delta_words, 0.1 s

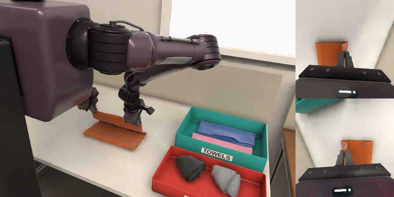R -16 572 909, 19 89 42, -36 46 -81, 5. L -239 571 1008, 19 88 43, 36 -47 81, 4. Base. Camera 1498, 2 44 90, 100 -5 0

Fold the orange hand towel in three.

R left 8 down 17 near 20 tipaway 3 tipright 2 open 1 L left 9 down 17 near 21 tipaway 3 tipright 2 close 1
